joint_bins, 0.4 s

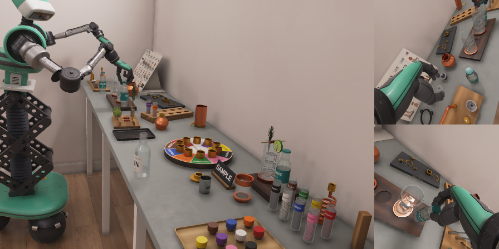R joints 59 40 -45 111 37 -90 47, 555 -143 163, 3 1 -100, 100 1 3, 17, tips 15 29 124, 24 59 125, 6 63 125, -10 43 56, -22 42 51. L joints 67 75 -41 97 96 -74 -17, 520 358 239, 0 -1 -100, -82 57 0, 40, tips 15 -19 124, 24 -75 125, 6 -75 125, -10 -40 66, -21 -39 60. Torso joints 237. Base. Camera 178 -2134 568, 35 89 -30, 94 -34 7

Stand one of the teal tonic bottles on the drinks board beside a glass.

128 128 128 128 128 128 128 61 127 121 129 128 133 129 128 132 129 128 128 128 128 128 128 128 128 128 128 128 128 128 106 128 128 128 128 128 128 128 128 128 128 128 128 128 128 128 128 128 128 128
